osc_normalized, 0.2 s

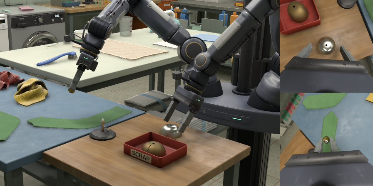R 568 -397 131, 46 -18 -87, -72 -65 -24, 23. L 458 -51 39, 43 -27 -86, -53 -85 0, 96. Camera 1676 624 581, -79 -53 -30, -56 83 2

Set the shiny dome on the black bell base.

[0.000, 0.000, 0.000, 0.000, 0.000, 0.000, 0.78, 0.046, -0.025, -0.089, 0.000, 0.000, 0.000, -0.75]
